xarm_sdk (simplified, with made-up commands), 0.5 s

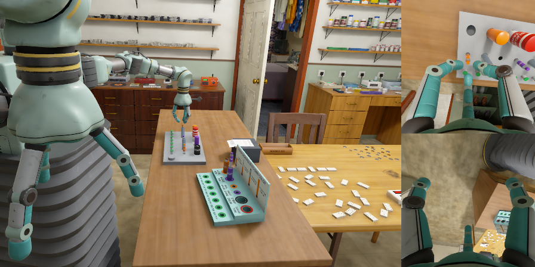R 379 -358 381, 0 0 -100, 0 100 0, 142, tips 0 -82 147, 71 41 147, -71 41 147. L 268 758 99, 0 0 -100, 79 -61 1, 23, tips 0 19 146, 17 -9 147, -17 -10 146. Base. Camera 579 -617 592, -14 92 -37, 98 17 4
right.set_servo_cartesian([378.7, -357.6, 381.2, 180.0, 0.0, 179.9])
right.set_gripper_position(850)
right.move_thumb(0.0, -81.8, 146.7)
right.move_index(70.7, 40.8, 146.7)
right.move_middle(-70.7, 40.8, 146.7)
left.set_servo_cartesian([268.3, 757.6, 98.8, 179.7, 0.1, 52.4])
left.set_gripper_position(137)
left.move_thumb(0.0, 19.5, 146.5)
left.move_index(17.1, -9.3, 146.6)
left.move_middle(-16.7, -9.8, 146.1)
base.move(0.0, 0.0, 0.0)

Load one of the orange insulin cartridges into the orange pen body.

right.set_servo_cartesian([378.7, -357.4, 381.2, 180.0, 0.0, 179.9])
left.set_servo_cartesian([268.5, 758.4, 59.5, 180.1, -0.3, 52.5])
left.set_gripper_position(65)
left.move_thumb(0.0, 12.6, 146.5)
left.move_index(10.7, -6.6, 146.8)
left.move_middle(-11.2, -6.3, 146.1)
base.move(0.0, -0.1, 0.0)
